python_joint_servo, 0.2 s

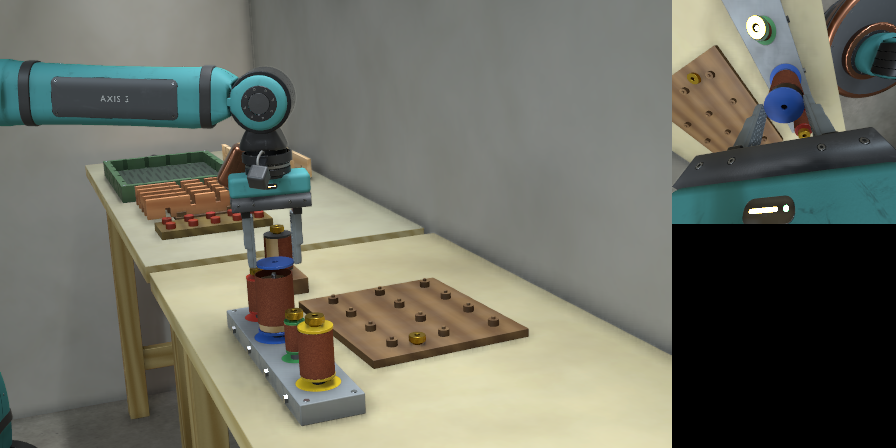R joints 14 -15 109 0 86 -102, 493 -106 147, 1 0 -100, -100 4 -1, 53. Camera 338 -1430 517, 18 95 -24, 98 -19 -5
arm.servo_j([0.244, -0.257, 1.901, 0.006, 1.493, -1.772])
arm.gripper.move(0.053)

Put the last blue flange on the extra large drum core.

arm.servo_j([0.245, -0.262, 1.909, -0.001, 1.490, -1.785])
arm.gripper.move(0.043)
